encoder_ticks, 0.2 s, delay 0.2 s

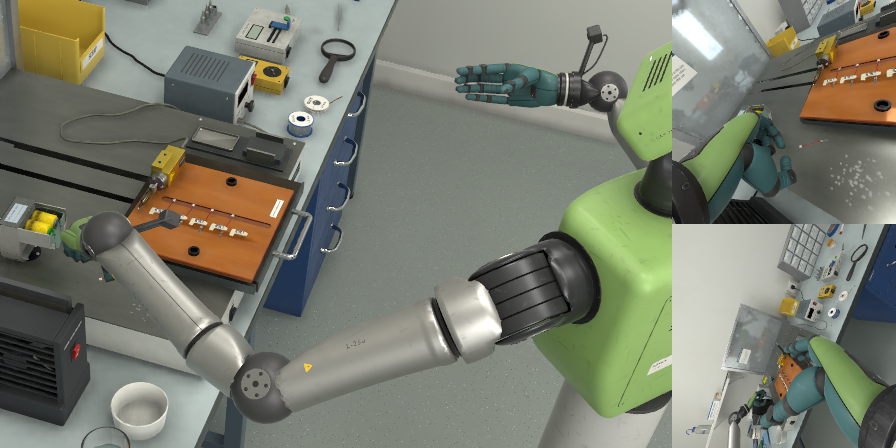R joints 23 33 -8 113 82 -51 78, 551 -123 298, 3 99 11, 94 1 -33, 96, tips 15 -12 123, 21 106 124, 4 106 125, -13 107 122, -28 104 102. L joints 31 54 -10 67 67 -60 -18, 613 562 71, 9 -8 -99, -99 5 -10, 5, tips 18 -31 105, 19 -59 107, 6 -43 73, -10 -40 66, -21 -39 59. Camera -599 1025 1343, 60 -45 -66, -52 -85 12
2308,2420,1956,3333,2984,1463,2941,96,15,-12,123,21,106,124,4,106,125,-13,107,122,-28,104,102,2405,2661,1935,2805,2816,1371,1843,5,18,-31,105,19,-59,107,6,-43,73,-10,-40,66,-21,-39,59

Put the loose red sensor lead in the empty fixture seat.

2308,2421,1957,3334,2985,1463,2940,96,15,-12,123,21,106,124,4,106,125,-13,107,122,-28,104,102,2478,2600,1877,2701,2759,1402,1780,6,17,-32,106,18,-62,108,6,-43,75,-10,-40,67,-21,-39,60
